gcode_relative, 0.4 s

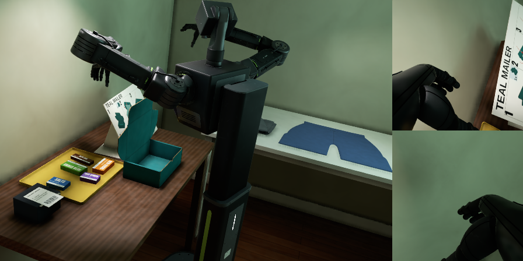R 490 -370 561, 64 0 -77, 77 0 64, 81, tips 13 -10 103, 18 89 104, 3 90 105, -11 90 102, -24 88 86. L 555 106 379, 0 0 -100, -96 27 0, 67, tips 13 -2 106, 18 -80 106, 3 -83 105, -10 -83 102, -24 -83 89. Base. Camera -734 1162 913, 53 -75 -40, -77 -62 13

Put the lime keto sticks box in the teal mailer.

T1 G91 G1 X0.0 Y-0.4 Z-0.1
T2 G91 G1 X-11.8 Y44.4 Z-76.3 A-0.3 B0.0 C-14.4 S72.9
T2 M100 (thumb) 0.0 6.5 -1.8
T2 M100 (index) 0.0 -2.7 -1.0
T2 M100 (middle) 0.0 1.7 0.0
